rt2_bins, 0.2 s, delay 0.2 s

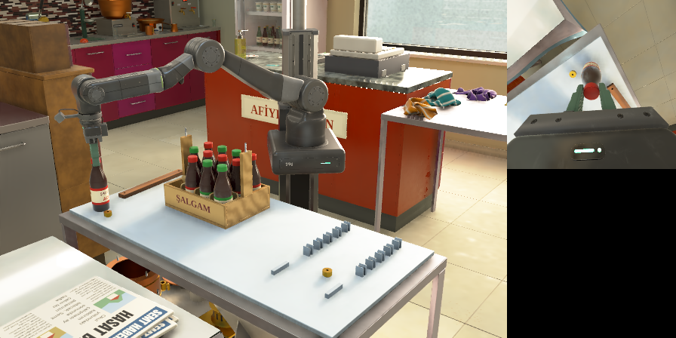R 372 -691 176, -1 0 -100, -95 -32 1, 28. Base. Camera 1999 -257 724, -94 3 -34, 4 100 -2

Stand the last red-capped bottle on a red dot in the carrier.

0 128 130 147 128 128 128 255 128 128 128
